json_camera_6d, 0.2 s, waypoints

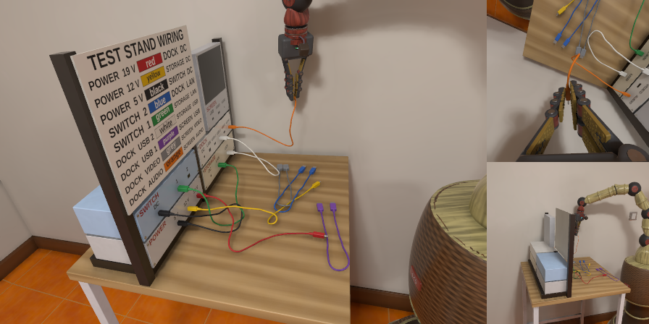R 161 -224 978, 7 77 64, -98 17 -10, 9. Base. Camera 549, -10 -87 -48
{"arm": {"position": [0.161, -0.224, 0.978], "rotation": [0.185, 0.620, -0.762, -0.980, 0.172, -0.098], "gripper": 0.009}, "base": [0.000, 0.000, 0.000]}

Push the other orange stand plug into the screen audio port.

{"arm": {"position": [0.102, -0.236, 0.984], "rotation": [0.633, 0.481, -0.607, -0.774, 0.370, -0.514], "gripper": 0.000}, "base": [0.001, 0.000, 0.000]}
